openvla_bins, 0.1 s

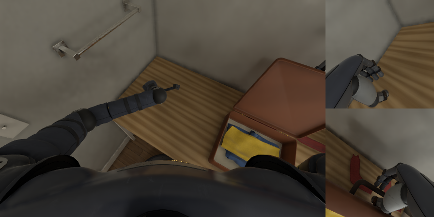R 669 -131 525, -25 76 60, 46 -45 77, 21, tips 15 29 125, 24 65 125, 6 65 125, -10 40 66, -21 39 60. L -55 -101 748, -5 28 96, 40 89 -24, 31, tips 14 -24 124, 21 -70 125, 4 -70 125, -12 -70 121, -28 -72 110. Base. Head 0 63. Camera 1587, 0 -45 -89

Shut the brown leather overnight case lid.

128 130 129 128 128 128 56 128 128 128 128 128 128 128 128 128 128 128 128 128 128 128 128 128 128 128 128 128 82 128 128 128 128 128 128 128 128 128 128 128 128 128 128 128 128 128 128 128 128
